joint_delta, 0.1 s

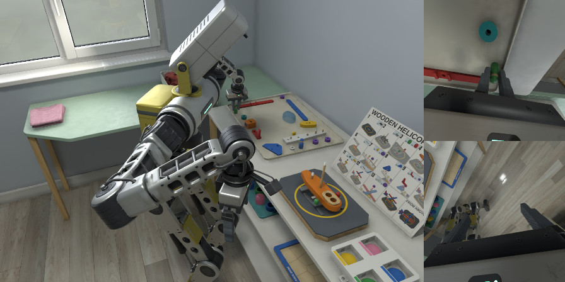R joints 132 82 -103 110 106 -115 30, 331 -400 340, 0 0 -100, 0 -100 0, 110. L joints 67 128 -115 101 81 -46 -79, 26 636 41, -11 18 -98, -84 -54 0, 19. Torso joints 393. Base. Camera 476 -904 917, -30 77 -57, 94 34 -4

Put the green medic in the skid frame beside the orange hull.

L500500500498504499496481 B500500500
